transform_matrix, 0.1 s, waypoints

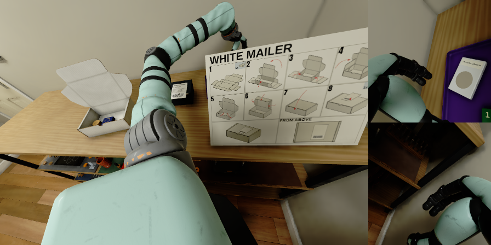R 349 -210 807, -5 0 -100, 71 71 -4, 37, tips 13 14 105, 18 64 106, 4 64 105. L 549 577 969, -2 -1 -100, -97 -24 3, 71, tips 13 2 104, 18 -81 105, 3 -81 105. Base. Head 69 46. Camera 137 76 1275, 8 65 -76, 91 -36 -21
right matrix: -0.706 0.706 -0.050 0.349 0.707 0.707 0.000 -0.210 0.035 -0.035 -0.999 0.807; gripper: 0.037; thumb: 0.013 0.014 0.105; index: 0.018 0.064 0.106; middle: 0.004 0.064 0.105
left matrix: 0.241 -0.970 -0.024 0.549 -0.970 -0.241 -0.009 0.577 0.003 0.026 -1.000 0.969; gripper: 0.071; thumb: 0.013 0.002 0.104; index: 0.018 -0.081 0.105; middle: 0.003 -0.081 0.105
base: 0.000 0.000 0.000
head: 1.200 0.801

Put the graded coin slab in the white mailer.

right matrix: -0.706 0.707 -0.047 0.349 0.707 0.707 0.001 -0.209 0.034 -0.032 -0.999 0.807; thumb: 0.013 0.014 0.104; index: 0.018 0.064 0.105
left matrix: 0.499 -0.866 -0.001 0.609 -0.866 -0.499 -0.004 0.550 0.003 0.003 -1.000 0.943; gripper: 0.072; middle: 0.003 -0.082 0.105
head: 1.191 0.802
